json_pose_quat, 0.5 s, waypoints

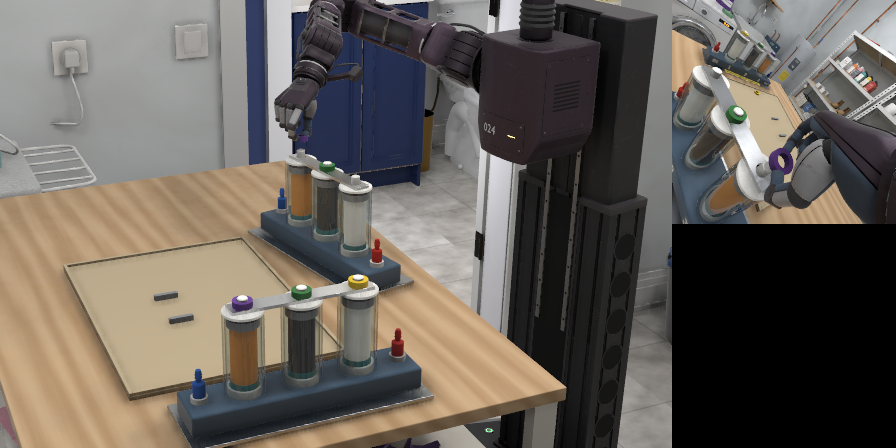R 479 -154 202, 19 11 -98, 83 52 22, 14, tips 14 19 91, 15 53 92, 5 38 52, -8 35 47, -18 35 43. Base. Camera 1517 1502 847, -52 -76 -38, -83 56 1
{"arm": {"position": [0.479, -0.154, 0.202], "rotation": [0.056, 0.480, 0.870, 0.094], "gripper": 0.014, "thumb": [0.014, 0.019, 0.091], "index": [0.015, 0.053, 0.092], "middle": [0.005, 0.038, 0.052], "ring": [-0.008, 0.035, 0.047], "little": [-0.018, 0.035, 0.043]}, "base": [0.000, 0.000, 0.000]}

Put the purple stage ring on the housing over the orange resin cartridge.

{"arm": {"position": [0.476, -0.152, 0.190], "rotation": [0.052, 0.474, 0.874, 0.095], "gripper": 0.000, "thumb": [0.013, 0.022, 0.090], "index": [0.016, 0.047, 0.089], "ring": [-0.009, 0.035, 0.047]}}
